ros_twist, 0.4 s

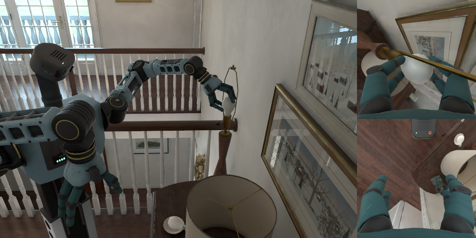R 492 -126 1475, 0 0 -100, 0 100 0, 112, tips 19 -66 131, 19 66 131, -19 66 131, -19 -66 131. L 397 602 1432, 71 25 -66, 62 21 75, 43, tips 19 30 130, 19 -29 131, -19 -33 131, -19 33 131. Camera 951 -326 1973, -58 64 -51, 74 68 1

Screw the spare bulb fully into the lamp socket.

right_twist: {linear: {x: 0.000, y: -0.003, z: 0.000}, angular: {x: 0.00, y: 0.00, z: 0.00}}
right_gripper: {position: 0.112}
right_thumb: {thumb_x: 0.000, thumb_y: 0.000, thumb_z: 0.000}
right_index: {index_x: 0.000, index_y: 0.000, index_z: 0.000}
right_middle: {middle_x: 0.000, middle_y: 0.000, middle_z: 0.000}
right_ring: {ring_x: 0.000, ring_y: 0.000, ring_z: 0.000}
left_twist: {linear: {x: 0.003, y: -0.010, z: 0.002}, angular: {x: -0.01, y: 0.01, z: 1.32}}
left_gripper: {position: 0.063}
left_thumb: {thumb_x: 0.000, thumb_y: 0.025, thumb_z: 0.001}
left_index: {index_x: 0.000, index_y: -0.023, index_z: 0.000}
left_middle: {middle_x: 0.000, middle_y: -0.011, middle_z: 0.000}
left_ring: {ring_x: 0.000, ring_y: 0.018, ring_z: 0.001}
